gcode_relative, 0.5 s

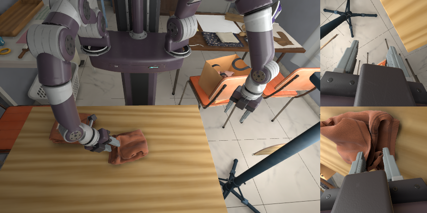R 424 -114 830, -14 47 -87, 24 -84 -49, 37. L 372 408 989, 1 0 -100, -71 -70 -1, 60. Base. Camera 759 20 1528, -62 11 -78, 7 99 8

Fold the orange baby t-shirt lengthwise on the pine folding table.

T1 G91 G1 X4.1 Y-5.7 Z27.1 A-8.5 B-2.2 C0.3 S45.3
